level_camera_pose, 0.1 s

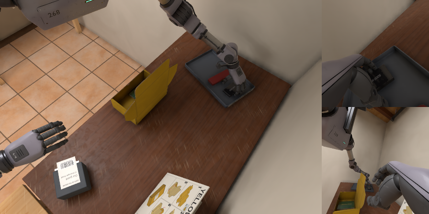R -309 622 253, 40 64 66, 75 -64 17, 40, tips 15 19 125, 23 75 126, 5 74 125, -13 74 122, -34 75 109. L 441 952 661, 0 100 0, -63 0 77, 81, tips 15 3 125, 25 -93 125, 5 -93 125, -15 -93 122, -38 -93 107. Base. Camera 1769, 4 87 48, 100 -5 0
R423655313540564566575436517040t500500500i500500500m500500500r500500500l500500500 L610738415500600500437500577081t500500500i500500500m500500500r500500500l500500500 B500500500

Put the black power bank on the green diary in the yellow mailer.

Rm500500499 L610738416500600500437500577078t500498500i500501500l499499500
